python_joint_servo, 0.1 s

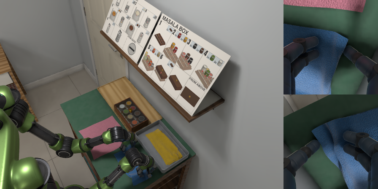R joints 0 13 110 -11 -84 -165, 581 -239 24, 0 0 -100, -96 30 0, 37, tips 0 -26 146, 12 28 147, -12 28 147. L joints -32 23 95 -21 -84 -150, 577 -44 26, 0 1 -100, 100 3 0, 38, tips 0 29 146, 12 -27 147, -12 -25 147. Torso joints 509. Base. Camera 226 -738 1343, 38 58 -72, 84 -55 0
right.servo_j([-0.008, 0.231, 1.916, -0.197, -1.468, -2.883])
right.gripper.move(0.037)
right.move_thumb(0.000, -0.026, 0.146)
right.move_index(0.012, 0.028, 0.147)
right.move_middle(-0.012, 0.028, 0.147)
left.servo_j([-0.563, 0.407, 1.659, -0.374, -1.471, -2.625])
left.gripper.move(0.038)
left.move_thumb(0.000, 0.029, 0.146)
left.move_index(0.012, -0.027, 0.147)
left.move_middle(-0.012, -0.025, 0.147)
torso.move(0.509)
base.move(0.000, 0.000, 0.000)

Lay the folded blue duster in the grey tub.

right.servo_j([-0.008, 0.244, 1.919, -0.197, -1.483, -2.886])
right.gripper.move(0.045)
right.move_thumb(0.000, -0.032, 0.146)
right.move_index(0.012, 0.030, 0.147)
right.move_middle(-0.012, 0.030, 0.147)
left.servo_j([-0.559, 0.422, 1.654, -0.371, -1.477, -2.633])
left.gripper.move(0.046)
left.move_thumb(0.000, 0.032, 0.146)
left.move_index(0.012, -0.030, 0.147)
left.move_middle(-0.012, -0.031, 0.147)
